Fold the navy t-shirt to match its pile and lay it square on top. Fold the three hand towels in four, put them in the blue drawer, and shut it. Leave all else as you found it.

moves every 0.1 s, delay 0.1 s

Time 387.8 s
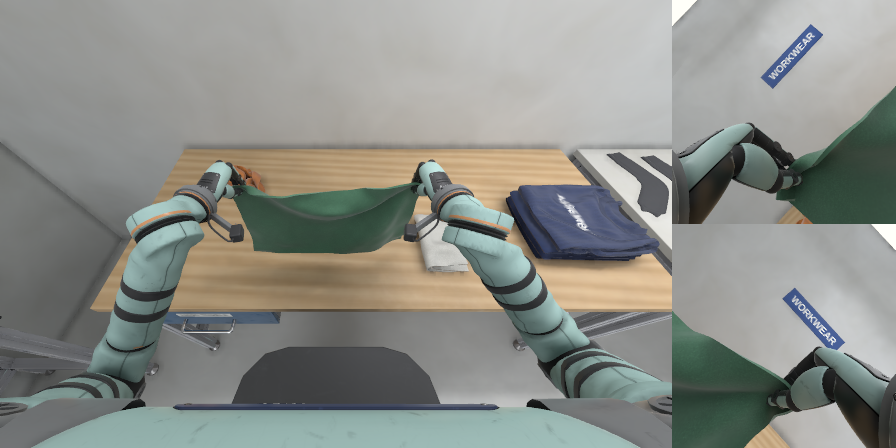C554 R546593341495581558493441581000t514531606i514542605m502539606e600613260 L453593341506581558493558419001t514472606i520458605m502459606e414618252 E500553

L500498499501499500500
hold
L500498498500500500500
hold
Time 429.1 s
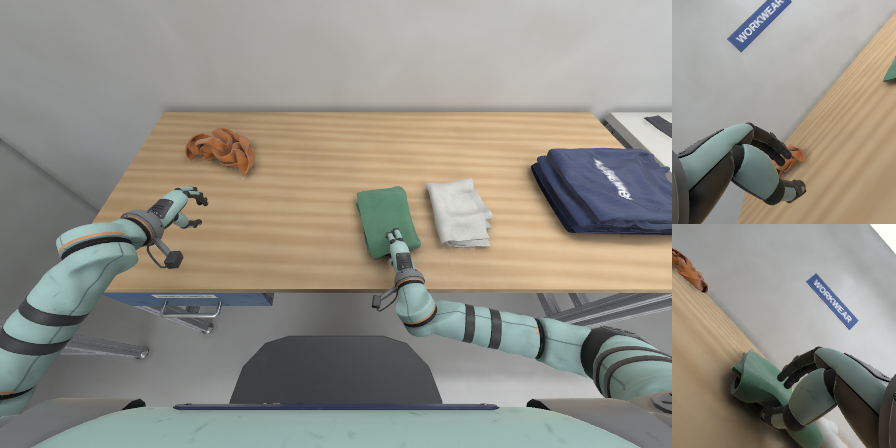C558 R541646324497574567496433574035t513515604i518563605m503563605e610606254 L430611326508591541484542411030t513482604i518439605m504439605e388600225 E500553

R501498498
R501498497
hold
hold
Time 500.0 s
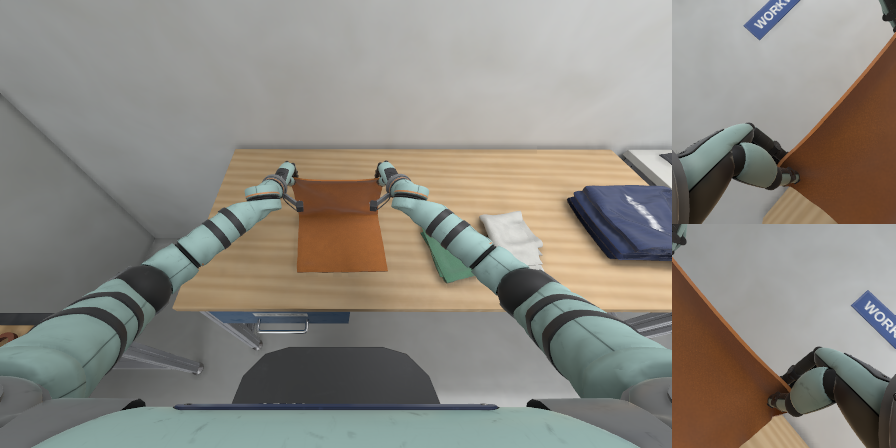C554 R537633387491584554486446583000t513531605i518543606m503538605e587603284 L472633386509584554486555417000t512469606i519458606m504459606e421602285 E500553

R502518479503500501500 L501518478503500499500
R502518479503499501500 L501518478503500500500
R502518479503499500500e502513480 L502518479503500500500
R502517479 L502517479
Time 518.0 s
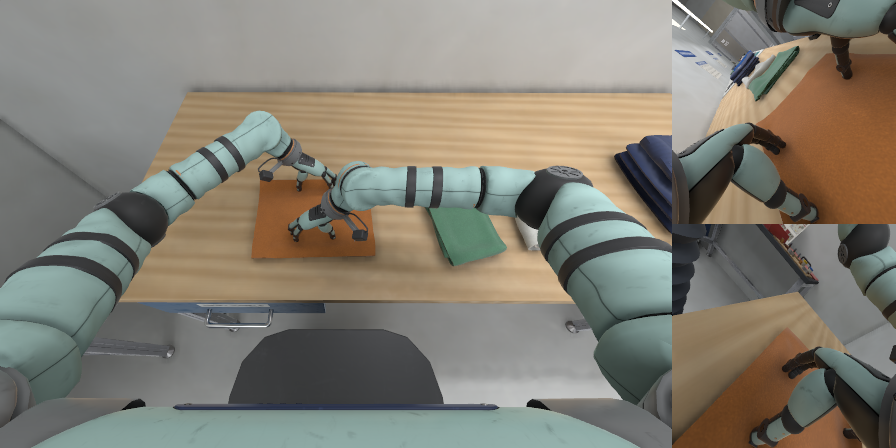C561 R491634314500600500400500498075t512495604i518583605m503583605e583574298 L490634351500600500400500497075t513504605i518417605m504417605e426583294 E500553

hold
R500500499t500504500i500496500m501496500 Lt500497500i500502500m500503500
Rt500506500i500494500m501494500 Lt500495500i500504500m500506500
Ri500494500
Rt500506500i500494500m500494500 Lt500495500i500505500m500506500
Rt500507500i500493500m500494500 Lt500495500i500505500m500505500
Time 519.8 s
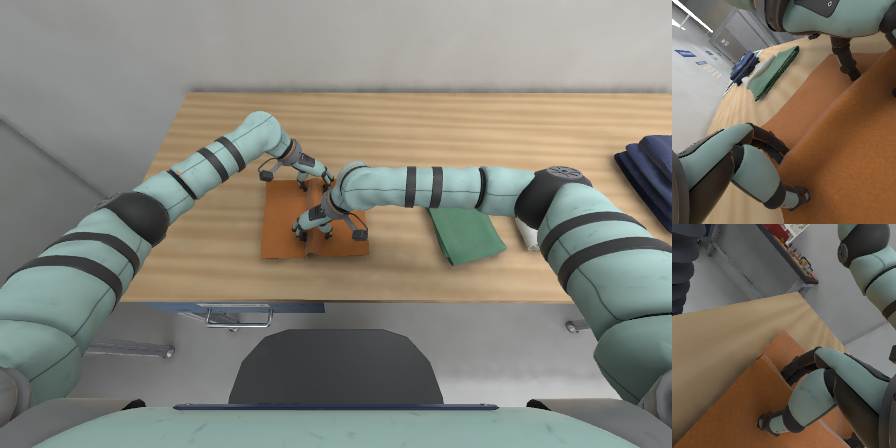C561 R491634314500600500400500498042t512509605i518563606m503563605e583574298 L490634351500600500400500497041t513489604i518435605m504436605e426583294 E500553

Rt501505500i500494500m500495500 Li500505500m500504500
Ri500494500m500495500 Lt500495500i500505500m500504500
Rt500506500i500493500m500495500 Li500506500m500504500
Rt500506500i500493500m500495500 Lt499495500i500506500m500504501
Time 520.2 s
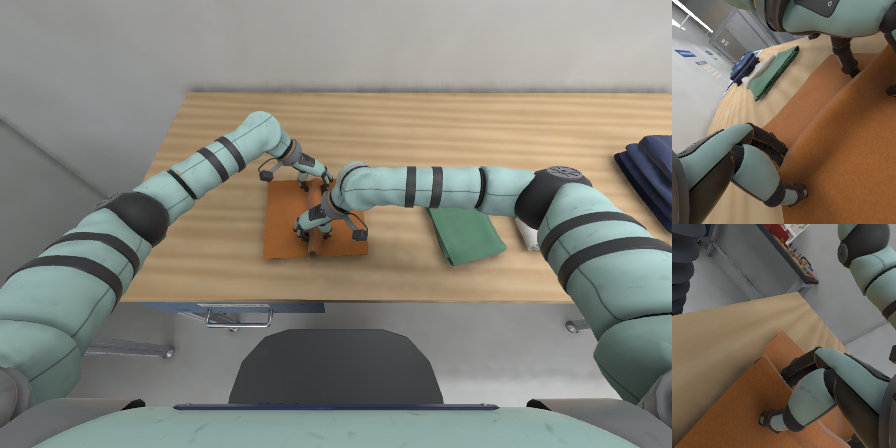C561 R491634314500600500400500498033t512512605i518557606m503558605e583574298 L490634351500600500400500497033t513485605i518439606m504441605e426583294 E500553

Rt500506499i500493499m500495500 Lt499495500i500506500m500504501
Rt501507499i500492499m500495500 Lt500495500i500506500m500505500
Ri500493499m500495500 Lt500495500i500507500m500506500
Rt501506500i500494500m500495500 Lt500494500i500507500m500506500
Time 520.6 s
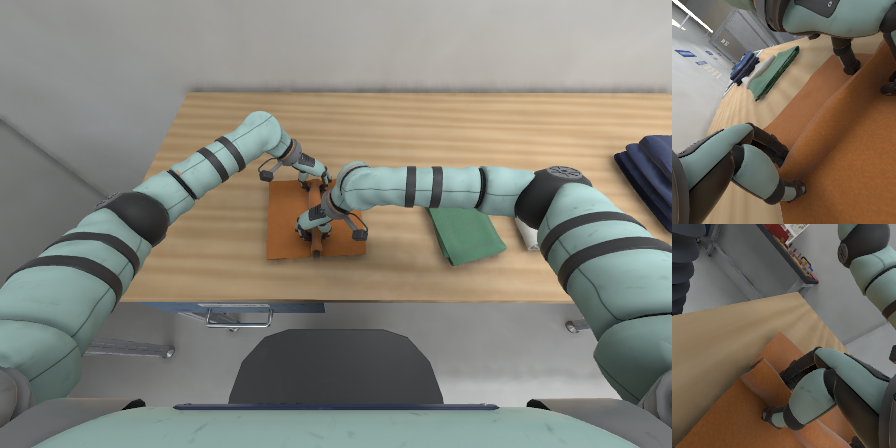C561 R491634314500600500400500498022t512517604i518550606m503552605e583574298 L491634351500600500400500497024t513482605i518445606m504445606e426583294 E500553

Ri500494500m500495500 Lt500494500i500508499m500506500
Rt500506500i500494499m500495500 Lt499493500i500509499m500506500
Rt500507500i500492498m500495500 Lt499492499i500509499m500507499
Rt500506500m500494500 Lt499496499i500507499m500507499
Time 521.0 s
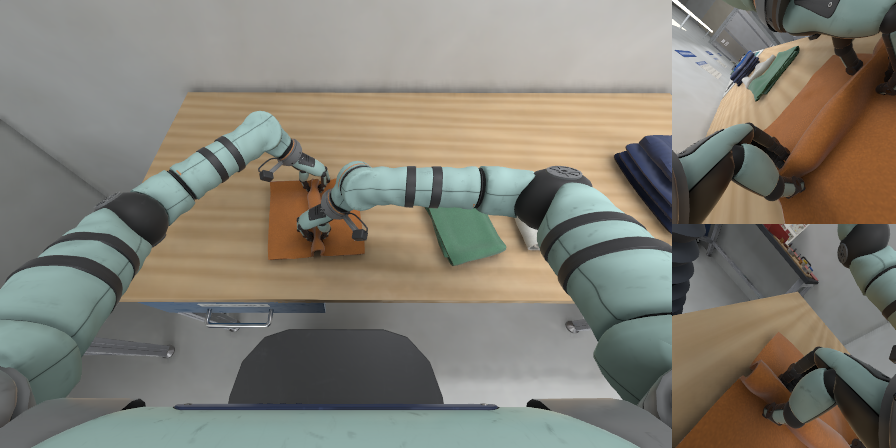C561 R491634314500600500400500498015t512519605i518546606m503547606e583574298 L491634351500600500400500497016t513479605i518450606m504450606e426583294 E500553

Rt500503499i500498499m500494499 Li499503499m500507499
Rm500493499 Li499503498m500507499
Rt501509499i499497499m500497499 Lt500494498i499506498m500503498
Rt501513498i499494498m501497498 Lt500489498i499509498m500503498
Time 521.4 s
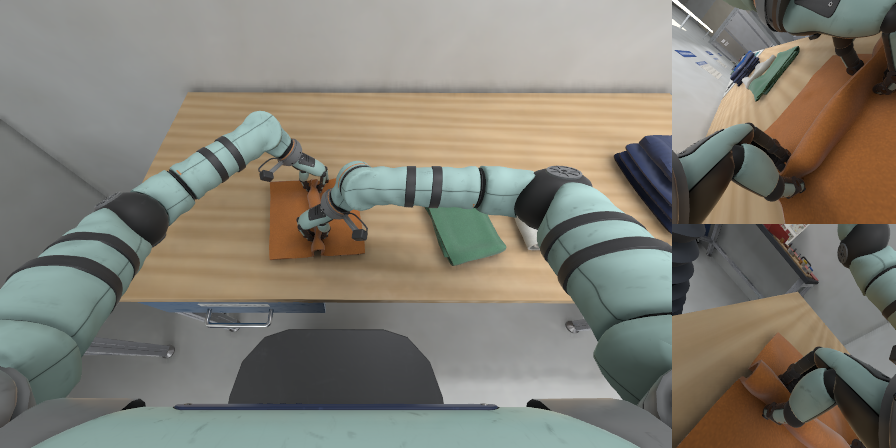C561 R491634314500600500400500498013t512518605i518544606m503544606e583574299 L491634351500600500400500497014t513480605i518452607m504455607e426583294 E500553

Rt502517497i499491497m501496497 Lt500485497i499511497m500504497
Li499511496
Lt500486497i499511496
hold
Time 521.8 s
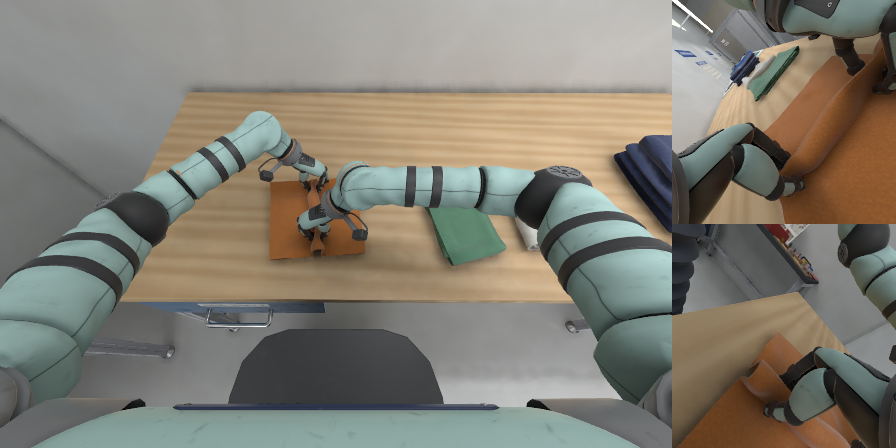C561 R491634314500600500400500498010t512521605i518544606m503544606e583574298 L491634351500600500400500497010t514478605i518455606m503455606e426583294 E500553

hold
Lt500486496
Lm500505498
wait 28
R500495498t502520494i498488495m500493496 L499494499t500481495i499513495m501506497
R500489498t502524493i498486494m501492496 L500488499t501477492i499516493m501508496
R499480499 L500480500
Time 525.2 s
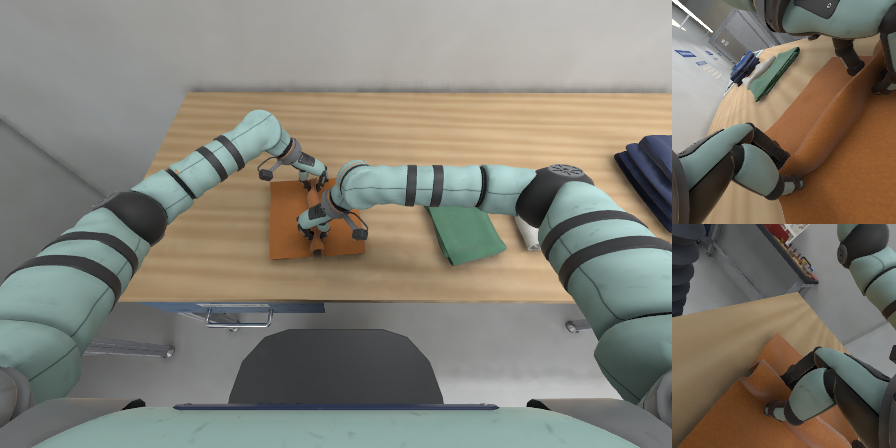C561 R491632314500600500400500498009t512522605i518543606m503544606e583573298 L490632351500600500400500497008t514476605i517455606m503455606e425582294 E500553

R499474499t503523493i499486494m501491496 L501474499
R500472498t503523492i500485493 L502471499
R500472498 L502471499
R501472498t503524492m500490495 L503472499t501478492i498516493
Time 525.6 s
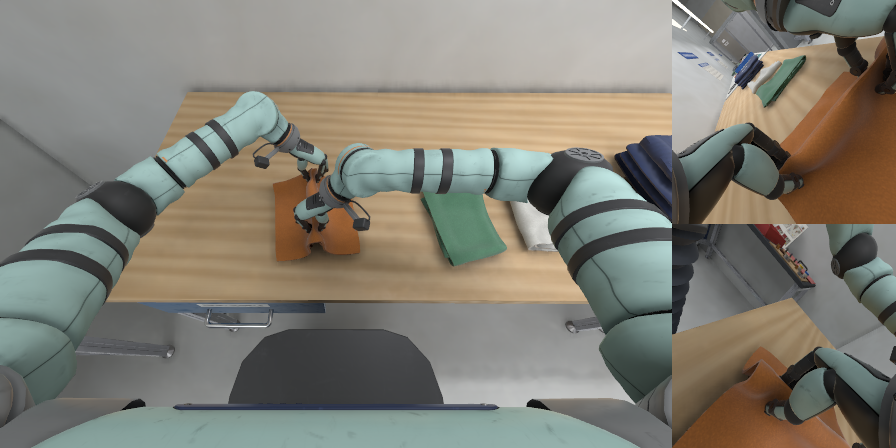C561 R491622314500600500400500498008t512523605i519542605m504544607e584567300 L491622351500600500400500497007t514476605i518456606m503456606e423578295 E500553

R501472499 L502472499
R501472499 L503471499
R502472498 L504472499
R503472498 L505472499i496514494
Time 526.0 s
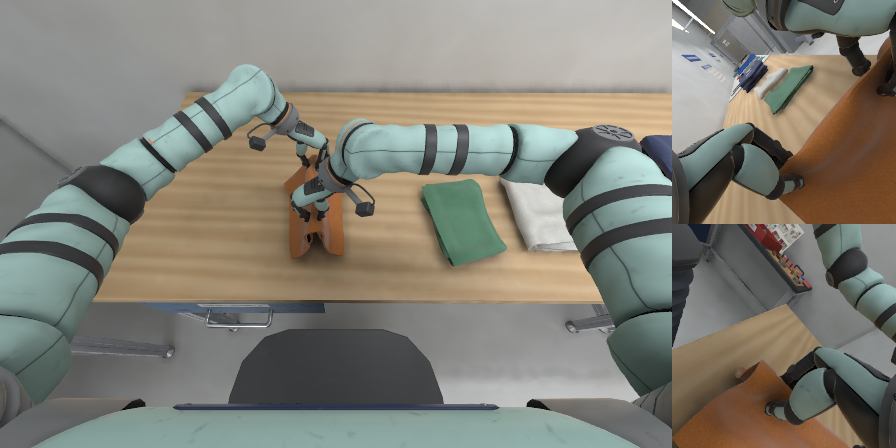C561 R492610314500600500400500498008t512523605i518542605m502544607e586559302 L492610351500600500400500497007t515476605i520457606m503456606e422572297 E500553

R504473498500500499500 L507474499500501499500
R509476498500501497500 L512476499500501497500t500477492m501509496
R515479498500501496500 L517479499500501496500i498516493
R519482498500501496500 L520482499500501496500
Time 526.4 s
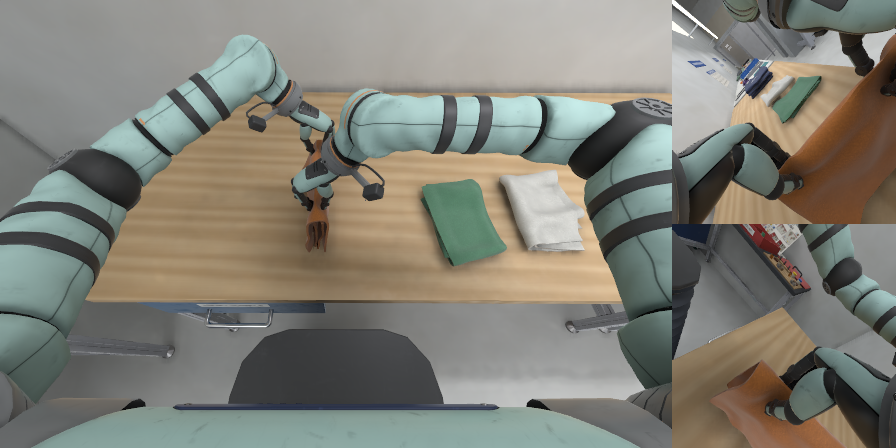C561 R495599314503600501400503499008t511522605i518542605m502544606e588551302 L497599351503600500400503498007t514476605i517456606m504456606e423567300 E500553

R522485499499501496500 L523485499501501496500
R524488499499501496500 L525488499501501497500
R523490498500500497500 L524490499500501497500
R519492498500500498500 L520492499500500497500
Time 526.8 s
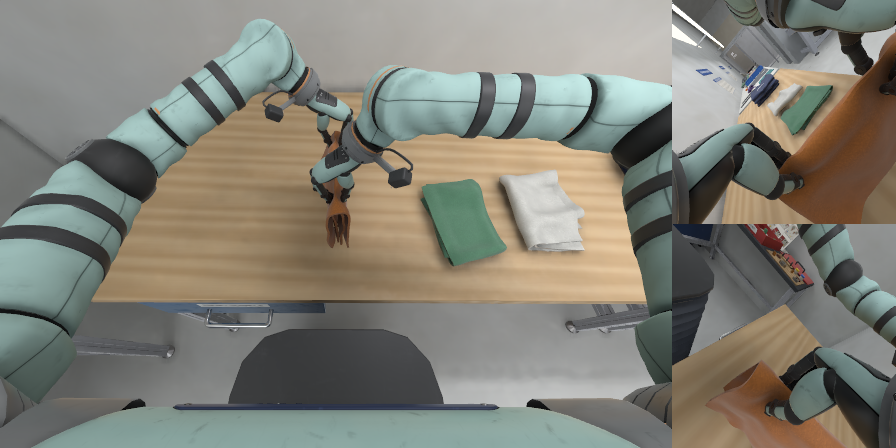C561 R505593314508600500400508500008t511522605i518542605m502544606e594545300 L507594351508600500400508500007t514476605i519456606m505456606e429565302 E500553

R514495498500501498500 L514494499
R507497498i498486494 L507496498
hold
R499499499 L499499499
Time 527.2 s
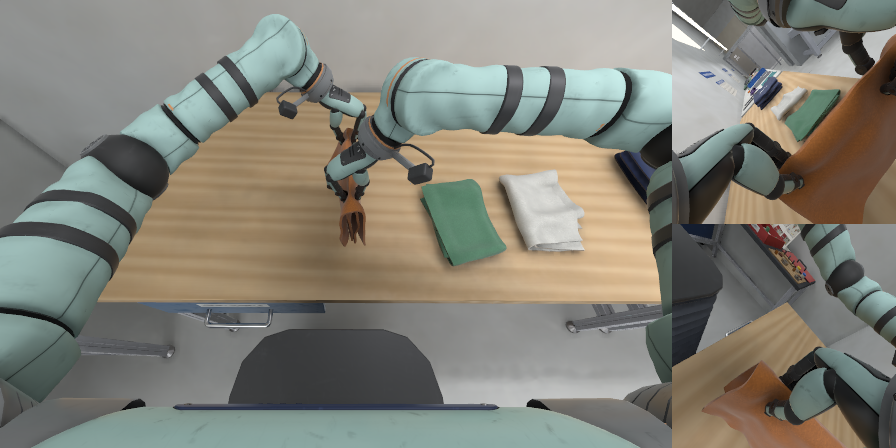C561 R510592313510600500400510501008t511522605i518542605m502544606e599542297 L512592351510600500400510500007t514476605i519456606m505456606e433564303 E500553

Rt504526491i499486493m502490495
hold
hold
Ri499485493
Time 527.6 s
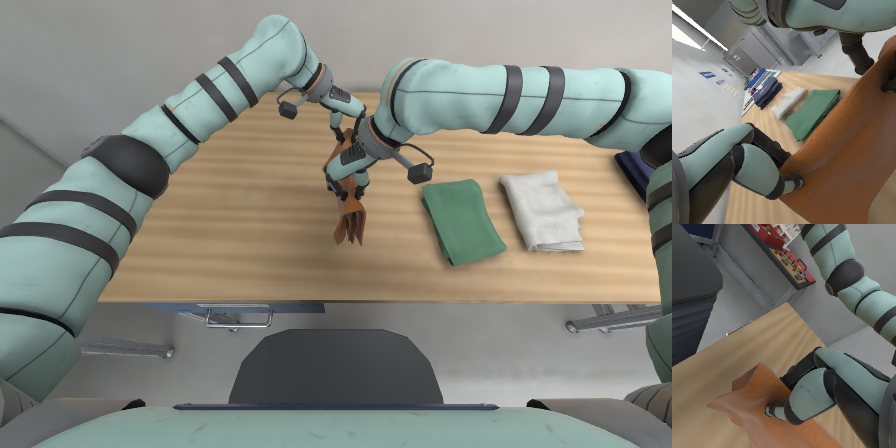C561 R510592313510599500401510500008t511522605i517542605m505543606e599542297 L512592351510600500400510500007t514476605i519456606m505456606e434564303 E500553

hold
hold
hold
hold
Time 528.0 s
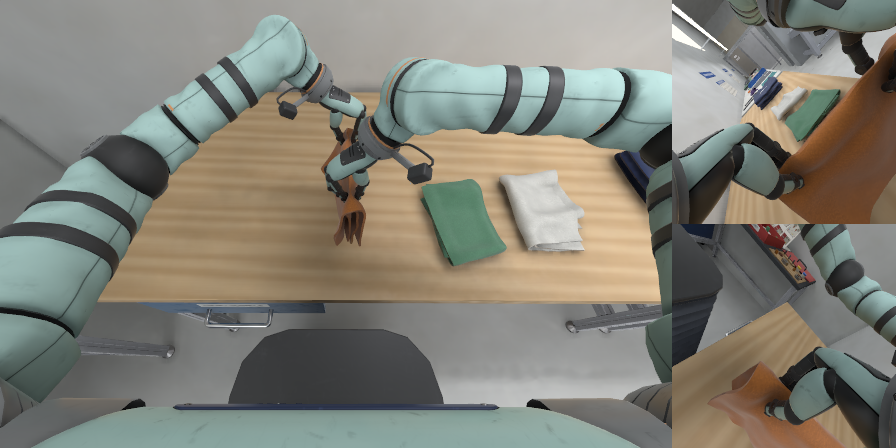C561 R510592313510599500401510501008t512522605i518541605m505543606e599542297 L512592351510600500400510500007t514476605i519456606m505456606e434564303 E500553

hold
hold
hold
R505499498500500498500 L505498499500500498500
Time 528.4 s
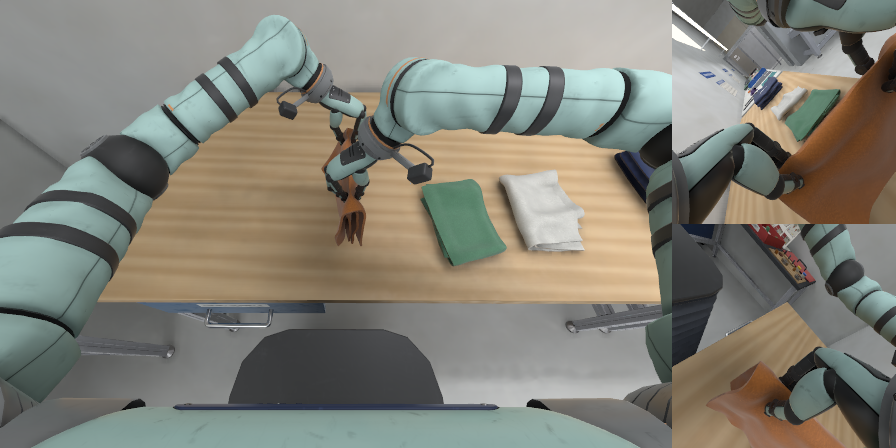C561 R510592313510599500401510501008t512522605i518541605m505543606e599542297 L512592351510600500400510500007t514476605i519456606m505456606e434564303 E500553

R511499497500500496500 L511498498500500495500
R517499497500500494500 L517499497500501493500
R522500496500500491500 L521501497501501492500
R523501496500500490500 L523502497501500491500
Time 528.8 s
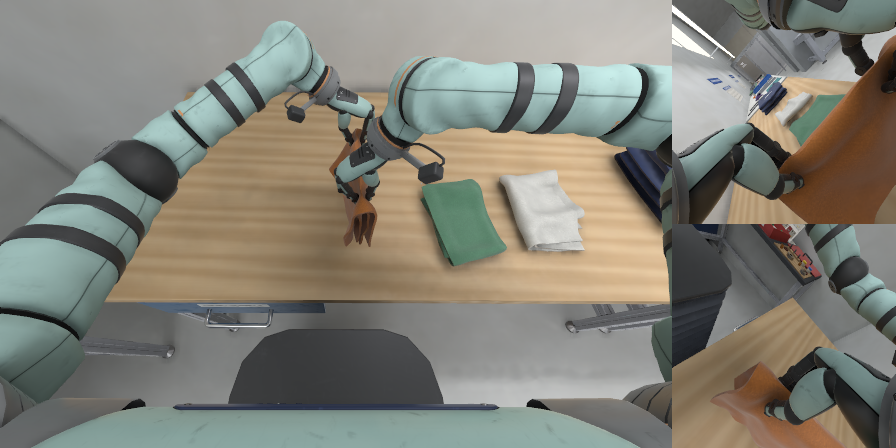C561 R516592313517599500401517500008t512522605i518541605m505543606e601541296 L518592350518598500402518500007t514476605i519456606m505456606e436566303 E500553

R523502497500500490500 L523502497500499490500
R523503497500500489500 L523504497500500489500
R523505497500500488500 L522505498500500488500
R522506497499500488500 L522506498501500488500
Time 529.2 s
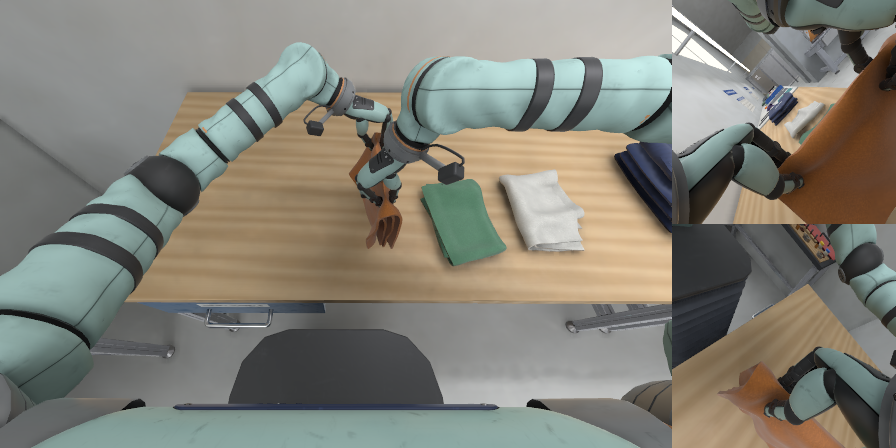C561 R527594312532595500405532501007t512521605i518540605m505542606e604537294 L529594350532595500405532500007t514476605i519456606m505456606e442572302 E500553

R521508497499500487500 L521508498501500488500
R520510497500500486500t503527491i498487494 L520510498500499487500
R518512498500500486500 L518513498500499486500
R515516498500500487500 L514517499501500487500
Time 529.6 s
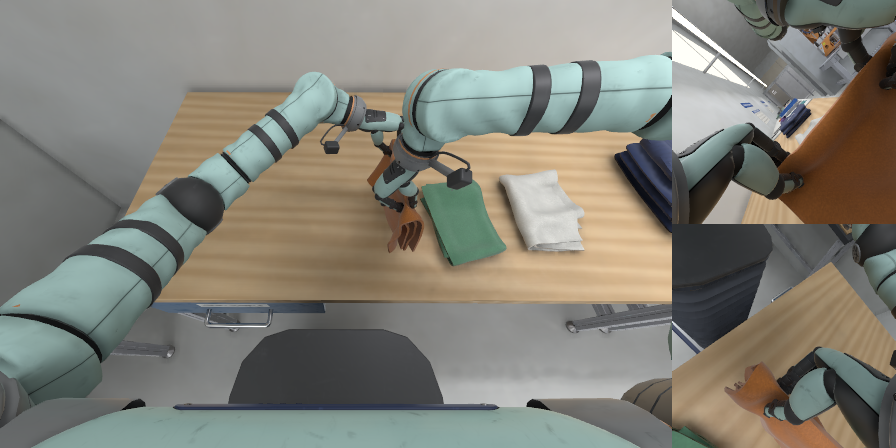C561 R537599312549587500413549500007t512521606i518539605m505542605e604534293 L539599349549587500413549500007t515475605i519456606m505456606e448579298 E500553

R511519498501500488500t503528491m499491496 L511519499501500489500
R506522499501500490500 L506521499500500491500
R500523499500500491500i498488494 L500522499500500492500
R491520498500500494500t504530491m501492497 L491520498501500494500
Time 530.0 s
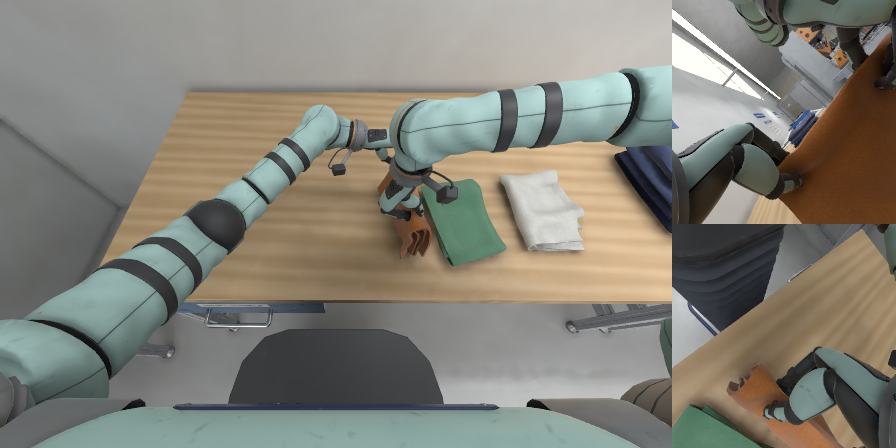C561 R542608312562578500422562500007t511519606i518538604m503540605e600536296 L544608349562578499422562500007t515475605i519456606m505455607e455587293 E500553

R483517498500499497500 L483517499501499496500
R479515498500499498500 L480514499
R478515498501500498500m502492496 L479514499500500499500
R478514499 L478514499
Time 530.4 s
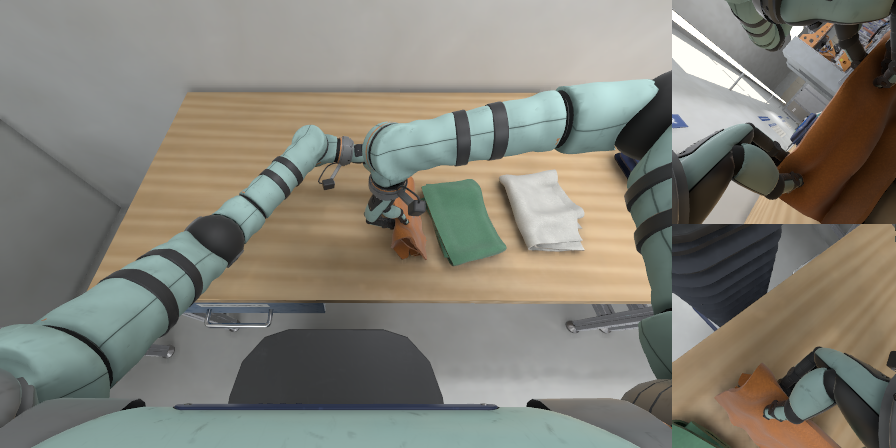C561 R535616311566575500425566499007t511519606i517538604m502540605e592541301 L537616349566575501425566500006t515475605i519456606m505455607e454593290 E500553

R479514499 L478513499
R479514498 L479513499
R478514498 L479513499
R477514498 L478512499
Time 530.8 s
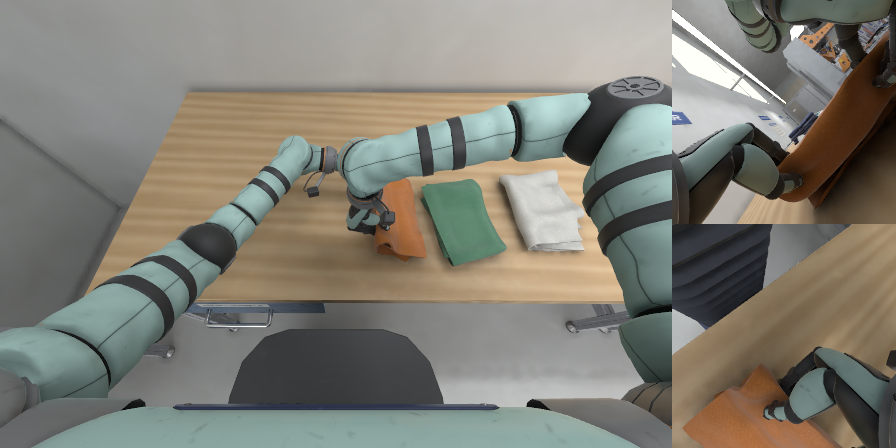C561 R526623312567574500426567500007t511519606i517538604m502539605e582546304 L528623349567575500425567500007t515475605i519456606m505455607e450596288 E500553

R477513499 L477511499
R478512499 L477511499
R478511498 L478510499
R482509498 L482507499
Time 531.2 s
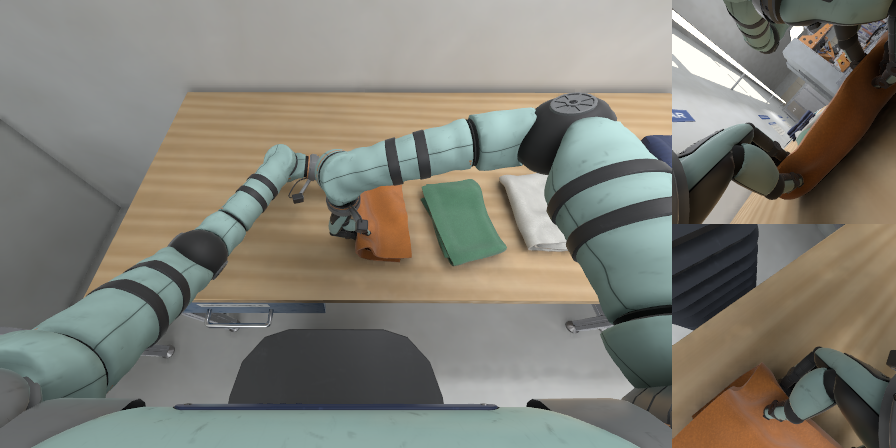C561 R517629312567574500426567500007t511519606i517538604m502540605e573552305 L519629349567574500426567500007t515475605i519456606m505455607e446598286 E500553

R487506498 L487505499e495496503
R493502498 L493501499500500500500e497496504
R498500499500500500500
R499499499
